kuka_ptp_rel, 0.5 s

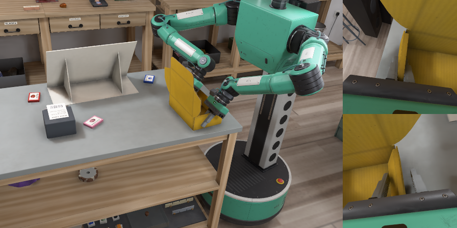R joints 76 32 -103 125 -150 92 -73, 524 -98 897, 64 -9 -76, -14 -99 0, 47. L joints 96 35 -126 123 32 -63 104, 557 125 887, 62 -9 -78, -14 -99 0, 9. Torso joints 652. Base. Camera 1503 1096 1823, -51 -65 -56, -81 58 7

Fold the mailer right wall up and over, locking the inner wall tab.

R: PTP_REL {A1 0.06, A2 -0.11, A3 -0.13, A4 0.04, A5 -0.09, A6 0.13, A7 -0.09}
R: GRIP(1.1)
L: GRIP(0.0)
